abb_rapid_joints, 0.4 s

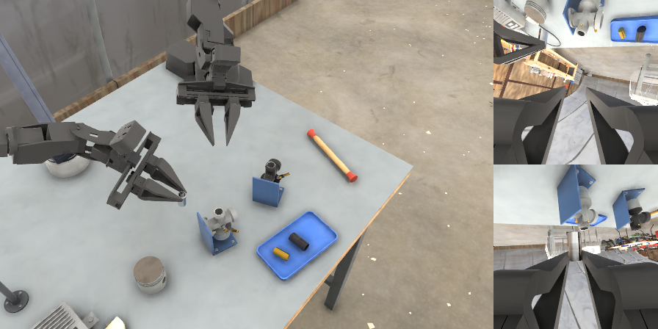R joints 70 28 85 -74 41 98, 383 49 158, 81 37 -46, -39 92 7, 15. L joints 45 -12 130 24 -8 -7, 386 160 218, 70 -62 -36, 57 79 -24, 25. Camera 777 -199 748, -44 49 -75, 75 66 -1
T_ROB_R: MoveAbsJ [70.3,27.9,84.6,-73.9,41.2,98.1], vmax, fine, tool0;
T_ROB_R: g_MoveTo 14.8;
T_ROB_L: MoveAbsJ [45.1,-11.9,130.5,24.0,-8.4,-7.4], vmax, fine, tool0;
T_ROB_L: g_MoveTo 24.8;

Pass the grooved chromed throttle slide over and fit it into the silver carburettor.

T_ROB_R: MoveAbsJ [69.3,39.6,70.0,-82.1,45.3,99.6], vmax, fine, tool0;
T_ROB_R: g_MoveTo 4.8;
T_ROB_L: MoveAbsJ [39.1,-3.0,117.1,18.4,10.0,4.3], vmax, fine, tool0;
